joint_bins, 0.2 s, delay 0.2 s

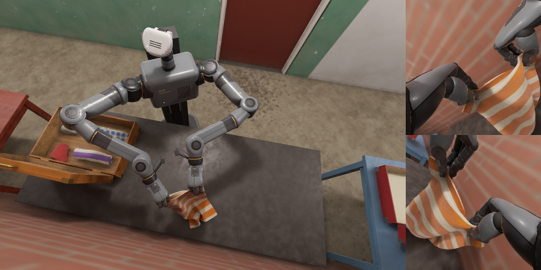R joints 97 84 -106 119 35 -35 76, 654 -196 1046, 35 0 -94, 90 27 34, 1, tips 16 35 124, 24 53 126, 6 53 126, -13 48 121. L joints 80 42 -71 105 28 -68 70, 658 -54 1091, 45 -2 -89, -84 33 -43, 0, tips 16 -39 124, 24 -51 125, 6 -52 126, -13 -48 121. Torso joints 619. Base. Camera 765 -77 1999, -36 15 -92, 32 95 3

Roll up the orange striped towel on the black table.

138 136 131 136 138 115 123 0 128 128 128 128 128 128 128 128 128 128 128 128 138 126 133 123 142 128 119 0 128 128 128 128 128 128 128 128 128 128 128 128 127 128 128 128
